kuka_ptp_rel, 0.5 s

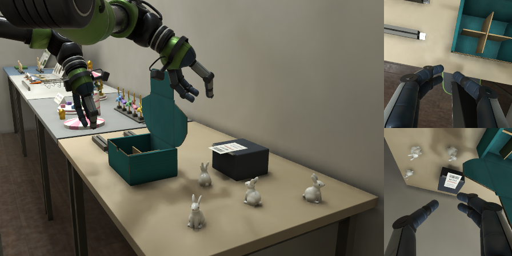R joints -39 -22 114 -59 -94 -50, 399 -159 239, 57 -8 -82, -10 98 -17, 35, tips 0 -27 145, 12 25 147, -12 26 147. L joints -11 -35 113 39 -70 79, 253 131 138, 19 3 -98, -12 -99 -6, 17, tips 0 18 145, 12 -16 146, -12 -16 146. Torso joints 815. Base. Camera -205 -792 382, 65 71 -25, 74 -67 0

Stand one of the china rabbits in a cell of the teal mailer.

R: PTP_REL {A1 2.71, A2 0.09, A3 0.13, A4 4.86, A5 -0.54, A6 5.00}
R: GRIP(35.0)
L: GRIP(17.3)
